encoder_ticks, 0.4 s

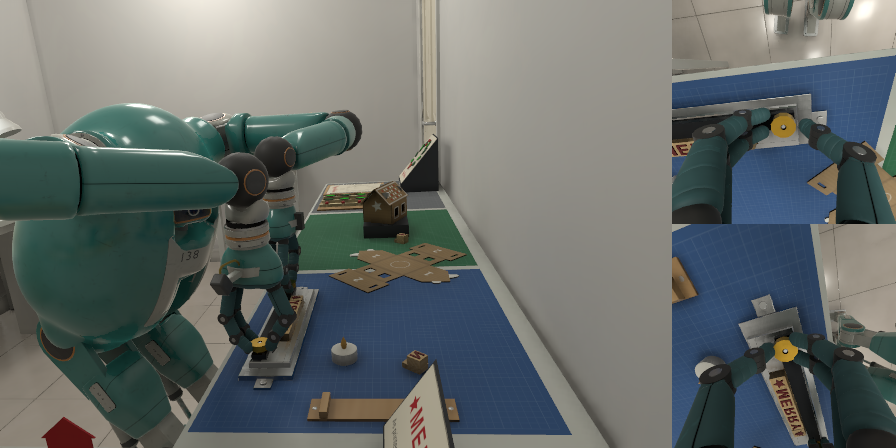R joints 88 92 -64 128 -87 80 62, 403 -290 43, 0 0 -100, -100 6 0, 15, tips 0 -17 145, 12 14 145, -12 17 146. L joints 114 29 -78 109 -91 87 -165, 362 -67 43, 1 0 -100, -1 100 0, 32, tips 0 25 145, 12 -23 146, -12 -24 147. Torso joints 389. Base. Camera 691 -855 379, -27 93 -26, 96 26 -6
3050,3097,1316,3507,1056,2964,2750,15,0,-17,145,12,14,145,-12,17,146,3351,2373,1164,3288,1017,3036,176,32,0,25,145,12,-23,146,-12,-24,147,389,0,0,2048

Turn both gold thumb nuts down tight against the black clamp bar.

3075,3099,1288,3508,1058,2956,2924,1,0,9,131,12,-7,136,-12,-8,135,3353,2374,1166,3287,1022,3039,399,32,0,25,145,12,-24,147,-12,-24,147,389,0,0,2048
